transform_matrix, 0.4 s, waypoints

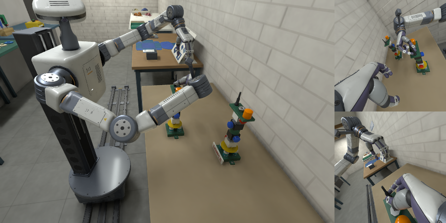R 546 9 288, -75 45 -49, 51 86 1, 0, tips 15 40 124, 16 60 124, 6 43 65, -10 41 58, -21 41 52. L 563 194 366, -1 -1 -100, -69 72 0, 60, tips 15 -9 125, 24 -84 125, 7 -84 125, -10 -40 66, -22 -39 60. Base. Camera 576 -763 669, -8 81 -59, 99 11 3
right matrix: -0.428 0.506 -0.749 0.546 0.236 0.863 0.448 0.009 0.873 0.015 -0.488 0.288; gripper: 0.000; thumb: 0.015 0.040 0.124; index: 0.016 0.060 0.124; middle: 0.006 0.043 0.065; ring: -0.010 0.041 0.058; little: -0.021 0.041 0.052
left matrix: -0.725 -0.689 -0.007 0.563 -0.689 0.725 -0.007 0.194 0.010 0.000 -1.000 0.366; gripper: 0.060; thumb: 0.015 -0.009 0.125; index: 0.024 -0.084 0.125; middle: 0.007 -0.084 0.125; ring: -0.010 -0.040 0.066; little: -0.022 -0.039 0.060
base: 0.000 0.000 0.000

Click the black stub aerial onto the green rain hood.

right matrix: -0.433 0.508 -0.745 0.546 0.238 0.861 0.449 0.010 0.870 0.017 -0.493 0.281; thumb: 0.018 0.061 0.115; index: 0.019 0.043 0.117; middle: 0.006 0.044 0.063; ring: -0.010 0.042 0.057
left thumb: 0.015 -0.010 0.125; index: 0.023 -0.085 0.126; ring: -0.010 -0.040 0.065; little: -0.021 -0.039 0.060
